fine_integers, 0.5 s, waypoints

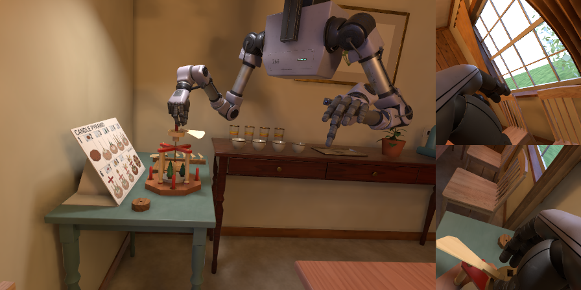R 413 -261 288, -11 4 -99, 85 53 -7, 24, tips 15 29 124, 22 66 125, 5 69 126, -11 40 66, -27 37 59. L 389 334 342, 61 -1 -79, -77 -26 -59, 96, tips 15 12 123, 26 -105 124, 5 -106 125, -16 -106 122, -40 -102 103. Base. Camera 988 574 406, -67 -71 -20, -74 67 7
41309,-26141,28781,-14696,-26447,303,2377,1505,2855,12411,2215,6577,12508,500,6888,12584,-1133,4033,6595,-2699,3731,5900,38859,33369,34206,-21082,16226,-7269,9600,1502,1198,12309,2592,-10544,12443,500,-10621,12529,-1612,-10633,12168,-3973,-10203,10318,0,0,0

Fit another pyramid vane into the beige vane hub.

34784,-38046,26741,-12629,-26705,3027,2212,1519,2797,12394,2246,6554,12504,500,6562,12475,-1152,4033,6612,-2731,3735,5874,38830,33339,34187,-21083,16226,-7262,9600,1500,1195,12310,2592,-10540,12445,500,-10616,12531,-1612,-10632,12169,-3972,-10201,10319,3,2,-1
